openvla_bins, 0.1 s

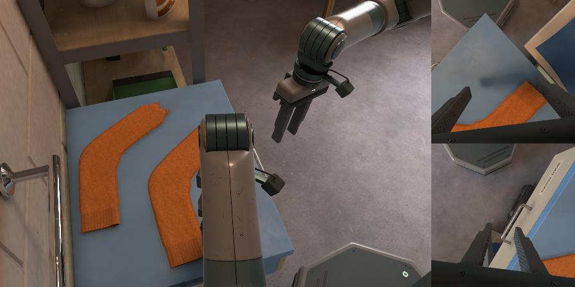R 170 -27 917, -14 67 73, -79 37 -49, 44. L 14 152 746, 0 62 79, -33 74 -58, 128. Base. Camera 1604, 0 -62 -79

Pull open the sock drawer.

122 137 136 126 134 140 65 128 128 128 128 128 128 255 128 128 128
